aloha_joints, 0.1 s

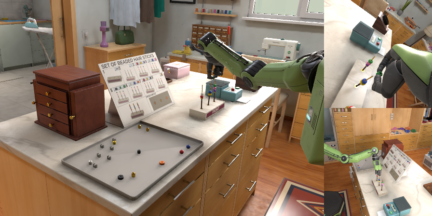R joints 49 60 51 -104 71, 392 -734 177, 0 0 -100, -48 -88 0, 2, tips 18 34 106, 18 57 108, 7 44 65, -10 42 58. Torso joints 711. Base. Camera 334 673 551, 20 -91 -36, -97 -23 4
[0.853, 1.040, 0.896, -1.810, 1.234, 0.02, 0.018, 0.034, 0.106, 0.018, 0.057, 0.108, 0.007, 0.044, 0.065, -0.010, 0.042, 0.058, 0.711, 0.000, 0.000, 0.000]

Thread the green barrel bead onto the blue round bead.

[0.850, 1.038, 0.893, -1.801, 1.229, 0.00, 0.018, 0.036, 0.105, 0.019, 0.052, 0.106, 0.007, 0.044, 0.065, -0.010, 0.042, 0.058, 0.711, 0.000, 0.000, 0.000]
